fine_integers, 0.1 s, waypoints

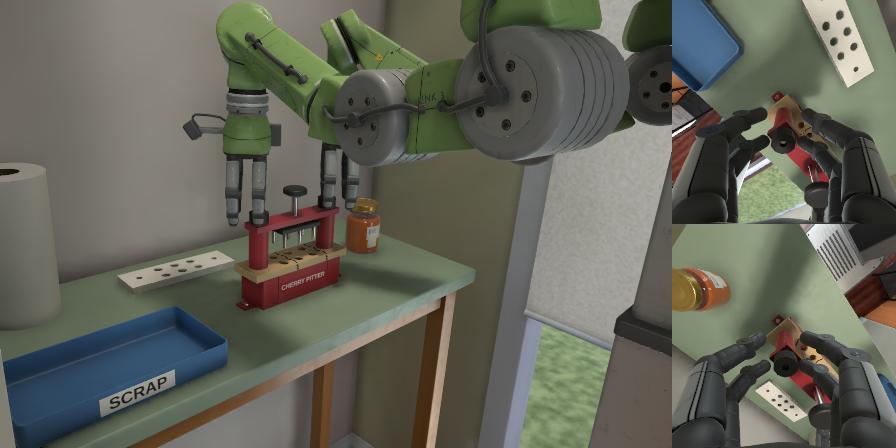R 451 -24 964, 1 0 -100, -76 65 0, 37, tips 18 -27 147, 18 26 147, -18 25 147, -18 -25 147. L 475 147 963, 0 0 -100, 76 -65 -1, 37, tips 18 26 147, 18 -26 147, -18 -25 147, -18 25 147. Base. Camera -201 660 1246, 65 -68 -33, -71 -70 6
45098,-2444,96362,-13207,28447,-18,3668,1842,-2688,14660,1842,2580,14687,-1842,2460,14676,-1842,-2463,14678,47500,14713,96343,-28443,-13209,39,3694,1842,2647,14665,1842,-2648,14661,-1842,-2487,14670,-1842,2469,14679,0,0,0

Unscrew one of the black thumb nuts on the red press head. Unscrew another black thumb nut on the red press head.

44676,-2018,96362,-7932,30374,-24,1639,1842,-1699,14559,1842,1408,14488,-1842,1354,14483,-1842,-1534,14479,47922,14287,96343,-30429,-7931,62,1972,1842,1665,14517,1842,-1519,14463,-1842,-1410,14473,-1842,1390,14481,-33,0,1
